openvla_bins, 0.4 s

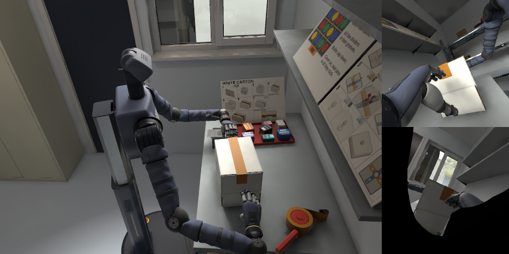R 219 334 1201, -9 0 100, 13 -99 2, 88, tips 15 -5 124, 21 98 125, 4 99 125, -13 99 122, -28 99 105. L 199 70 1552, -2 94 -35, -17 34 92, 88, tips 15 5 125, 21 -98 125, 4 -99 125, -12 -99 121, -28 -99 105. Base. Camera 1095, -8 -82 -57

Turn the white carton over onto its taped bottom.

127 125 133 128 128 128 234 128 128 128 128 128 128 128 128 128 128 128 128 128 128 128 129 132 126 128 129 128 235 128 128 128 128 128 128 128 128 128 128 128 128 128 128 128 128 128 128
